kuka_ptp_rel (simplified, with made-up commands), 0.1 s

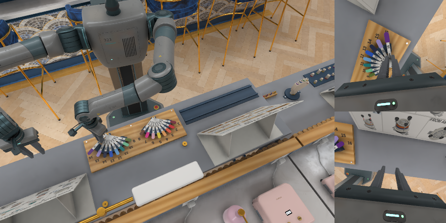R joints 114 71 -113 106 97 -88 25, 532 -482 113, 0 0 -100, 14 -99 0, 38. L joints 100 -11 -103 82 102 -77 43, 511 -206 63, 0 0 -100, -75 -66 0, 10. Torso joints 764. Base. Camera 1054 -22 1067, -51 15 -85, 27 96 1

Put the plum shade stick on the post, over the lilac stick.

L: PTP_REL {A1 0.06, A2 0.24, A3 -0.01, A4 0.56, A5 -0.07, A6 0.08, A7 0.31}
L: GRIP(0.0)
